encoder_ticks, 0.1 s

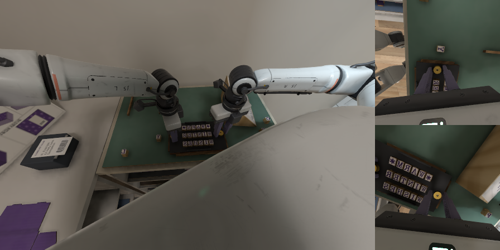R joints 60 76 -74 133 -104 85 -115, 315 -297 48, 0 0 -100, -14 -99 0, 35. L joints 103 -13 -119 78 -68 63 161, 400 -110 49, 0 0 -100, 98 -18 0, 35. Torso joints 355. Base. Head -28 55. Camera 133 -34 513, 50 -27 -82, -48 -88 0
2730,2908,1208,3558,865,3019,735,35,3222,1903,694,2932,1270,2761,3882,35,355,0,0,2048,1724,2676

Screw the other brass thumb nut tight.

2730,2907,1208,3557,865,3019,734,0,3223,1903,694,2933,1270,2760,3888,0,355,0,0,2048,1726,2676
